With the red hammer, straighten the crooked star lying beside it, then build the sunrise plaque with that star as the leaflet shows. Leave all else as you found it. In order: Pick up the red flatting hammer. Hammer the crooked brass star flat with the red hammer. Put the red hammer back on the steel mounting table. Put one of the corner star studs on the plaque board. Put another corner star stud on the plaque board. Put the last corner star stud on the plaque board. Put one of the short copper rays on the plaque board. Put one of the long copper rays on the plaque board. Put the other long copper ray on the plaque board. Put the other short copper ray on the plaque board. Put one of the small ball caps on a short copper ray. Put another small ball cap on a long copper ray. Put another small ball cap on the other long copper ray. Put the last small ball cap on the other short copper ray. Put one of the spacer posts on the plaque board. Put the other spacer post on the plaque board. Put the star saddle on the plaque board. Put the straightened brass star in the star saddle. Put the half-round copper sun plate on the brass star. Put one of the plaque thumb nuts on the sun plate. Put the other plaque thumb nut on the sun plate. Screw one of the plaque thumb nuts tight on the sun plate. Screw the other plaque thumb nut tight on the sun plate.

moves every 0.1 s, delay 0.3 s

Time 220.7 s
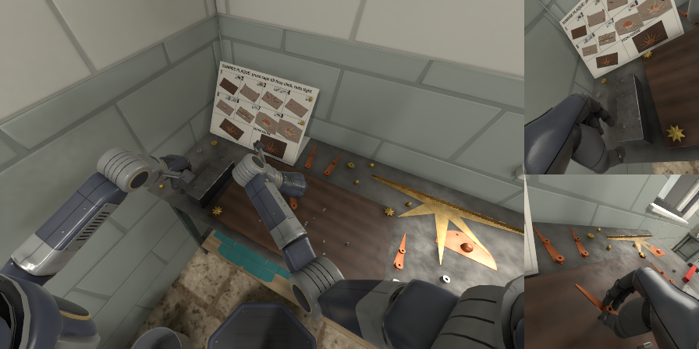C553 R521654347512598518599487507006t517537623i523557625m505559625r490543556l478542551e524624268 L438632338499600500484500401021t515478624i515428625m507457574r490460566l479461560e385603256 E500553

R502501501494500505500
R502502501496500504500
R501502500
R501503499
R501503499
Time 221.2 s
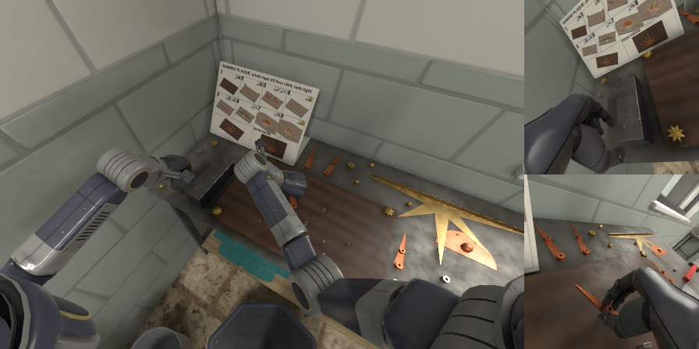C553 R521655348507599513599492508006t516537623i523557625m505559625r490543556l478542551e524623270 L438632338499600500484500401021t515478624i515428625m507457574r490460566l479461560e385603256 E500553

R501503499
R501502499
R501502499
R501502499
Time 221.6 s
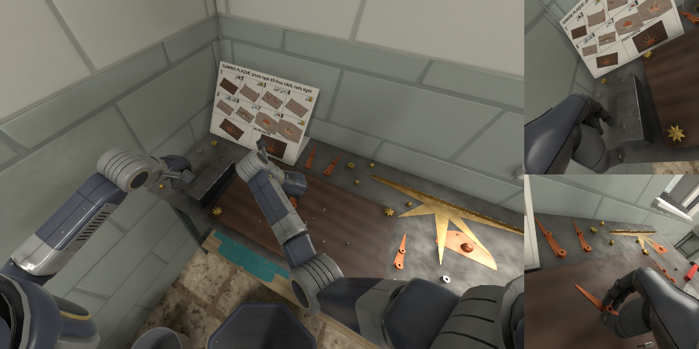C553 R521656348507599513599492508006t516537623i523557625m505559625r490543556l478542551e524623270 L438632338499600500484500401021t515478624i515428625m507457574r490460566l479461560e385603256 E500553

hold
hold
R501500499
hold
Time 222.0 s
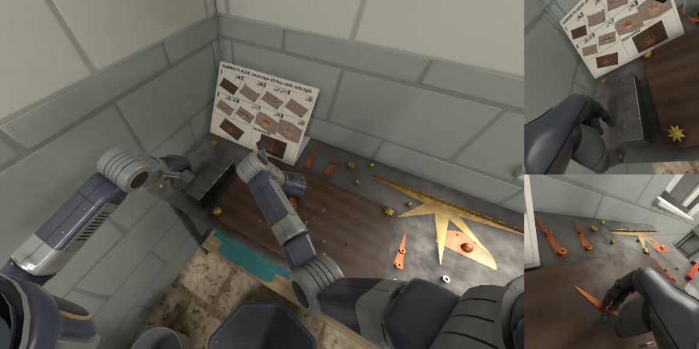C553 R521657348507599513599492508006t516537623i523557625m505559624r490543556l478542551e524624270 L438632338499600500484500401021t515478624i515428625m507457574r490460566l479461560e385603256 E500553

R501500499500501500500
R501500499499503500500
R501499499499505500500
R501499498500504500500
